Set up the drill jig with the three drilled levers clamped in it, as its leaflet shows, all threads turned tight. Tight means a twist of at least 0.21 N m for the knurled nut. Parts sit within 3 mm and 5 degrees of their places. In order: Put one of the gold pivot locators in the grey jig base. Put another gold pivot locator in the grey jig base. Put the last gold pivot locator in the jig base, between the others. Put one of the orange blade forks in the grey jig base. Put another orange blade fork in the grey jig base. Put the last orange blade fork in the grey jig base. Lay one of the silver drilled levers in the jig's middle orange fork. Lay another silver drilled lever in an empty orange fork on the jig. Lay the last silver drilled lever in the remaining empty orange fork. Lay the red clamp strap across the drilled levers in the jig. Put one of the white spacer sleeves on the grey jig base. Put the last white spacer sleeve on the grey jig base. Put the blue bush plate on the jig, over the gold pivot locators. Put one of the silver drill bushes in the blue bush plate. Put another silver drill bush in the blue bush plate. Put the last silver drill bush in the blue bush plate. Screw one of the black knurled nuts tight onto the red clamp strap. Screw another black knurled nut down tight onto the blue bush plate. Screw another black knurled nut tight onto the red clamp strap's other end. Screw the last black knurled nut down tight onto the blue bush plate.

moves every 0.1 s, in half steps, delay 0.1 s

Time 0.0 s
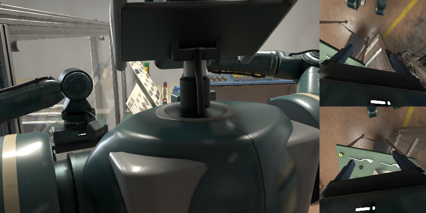C514 R521573436500600499407500462110e595528432 L457581399500600500408500462110e392543365

hold
L497500508504502501500e501490499
L491500520510506504500e499478493
L487498535518512507500e499478493
L483494549525516509500e497488494
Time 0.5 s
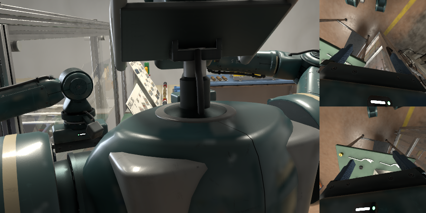C514 R521573436500600499407500462110e595528432 L456581402498600505406500465110e392541364

L485488562532520511500e500492497
L489484572538522511500
L496478573539522509500
L503474572541522508500
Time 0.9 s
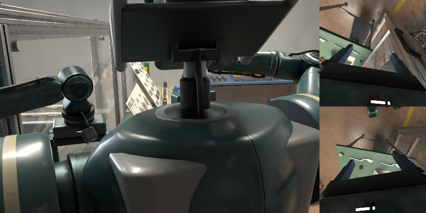C514 R521573436500600499407500462110e595529432 L453578416494595529402500479110e392539363

L506474564537520506500
L506476550530516505500e500512503
L506480535521512502500
L507484524514508500500
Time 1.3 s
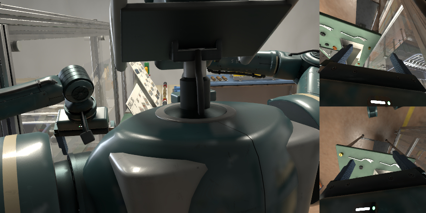C514 R521573436500600499407500462110e595529432 L455573428496586552400500492110e392540364

L504490516510506502500
L504494510506504500500
hold
L501500501501500499500
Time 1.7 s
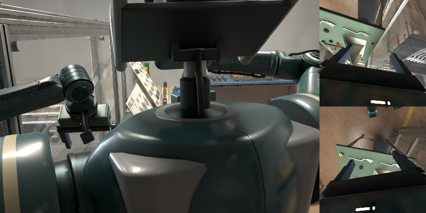C514 R521573436500600499407500462110e595529432 L456571431498582557400500496110e392541364

hold
hold
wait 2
B499498501
B499495503
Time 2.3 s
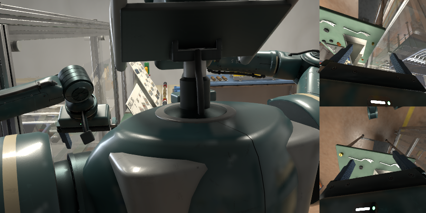C514 R521573436500600499407500462110e595529432 L456571431498582557400500496110e392541364

B498492504
B497490505
B496488506
B496486508
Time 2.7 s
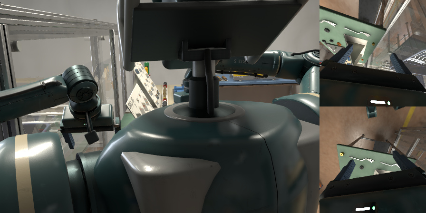C514 R524573437500600499408500461110e597529433 L458571430497582557400500495110e394541363

B496484509
L500500500 B495482510
B494480511
B493477512
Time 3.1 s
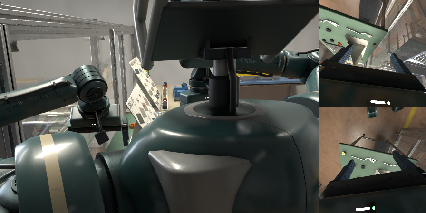C514 R528573438500600499409500458110e601529436 L463571430496582557400500492110e400541361

B493475514
B493473515
B492472516
B492470516
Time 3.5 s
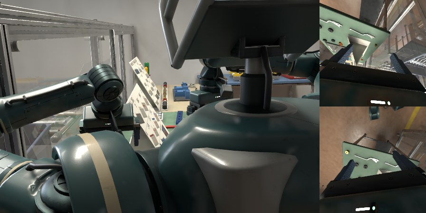C514 R535573440500600499411500455110e608529441 L470571429493582557401500488110e410541358

B491469517
B491467518
B490465519
B490464520
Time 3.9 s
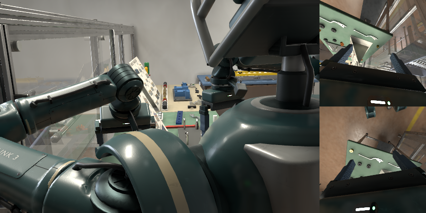C514 R543573443500600499413500450110e616529447 L478571428490582556402500483110e422541354

B490463520
B490462521
B489461521
B489460522
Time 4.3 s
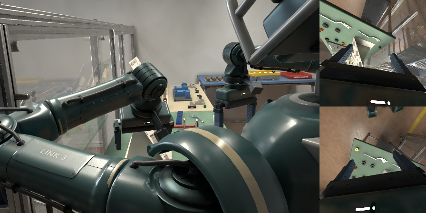C514 R552573447500600499416500445110e625529455 L489571429487582556403500477110e437541351

B489459522
B489458523
B489458523
B489458523
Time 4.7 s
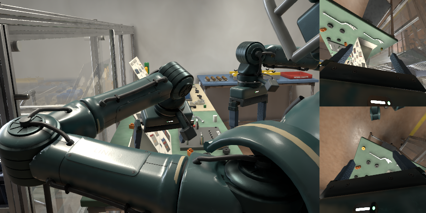C514 R562573451500600499420500440110e634529465 L500571429483582555404500470110e453541349

B488458523
B488458523
B488458523
B489459522
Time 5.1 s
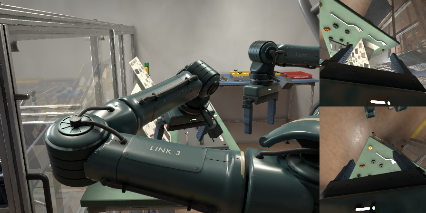C514 R573573457500600499424500434110e643529475 L512571431480582554407500464110e471541347

B489459522
B489459522
B489460522
B489461522
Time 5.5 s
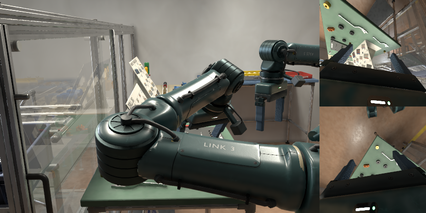C514 R582573463500600499429500430110e651529486 L523571433476582552409500458110e488541347

B490462521
B490462520
B490463520
B490465519
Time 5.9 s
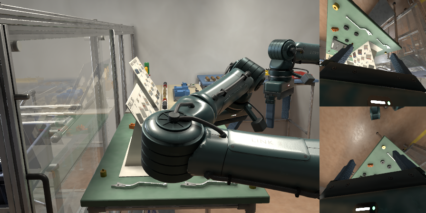C514 R590573470500600499433500426110e658529497 L534571436473582550412500453110e503541348

B491467518
B491468517
B492470517
B492471516
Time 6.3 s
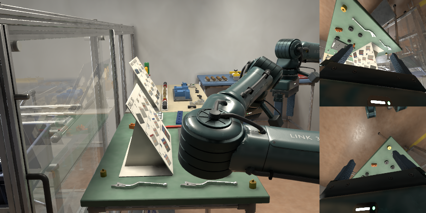C514 R597573475500600500437500422110e663529506 L542571439471582549415500448110e517541349

B492473515
B493475514
B494477512
B494479511
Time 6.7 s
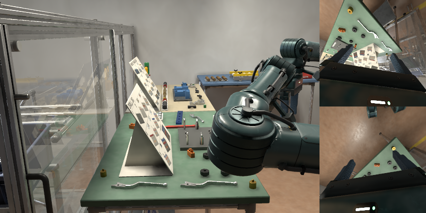C514 R603573480500600500441500419110e667529514 L549571441468582548417500444110e528541351

B494481510
B495484509
B496486508
B497488507
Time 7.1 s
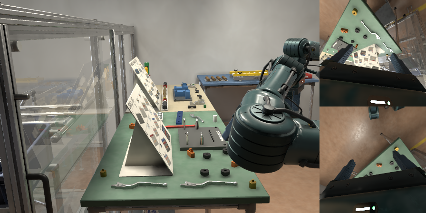C514 R606573484500600500443500418110e670529520 L554571443467582547419500442110e536541352

B497490506
B498492504
B499495503
B499497501
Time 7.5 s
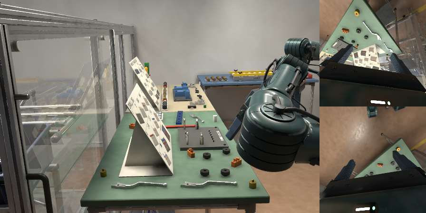C514 R608573486500600500444500417110e671529523 L557571445466582546419500441110e540541353

hold
B501498501
B503495503
B504492505
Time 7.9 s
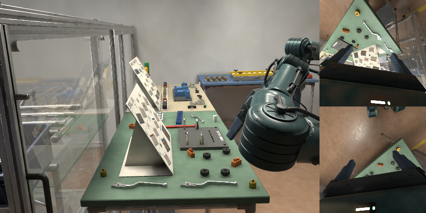C514 R608573486500600500445500417110e672529524 L557571445466582546420500440110e541541354

B505489507
B506487509
B507484510
B508482511
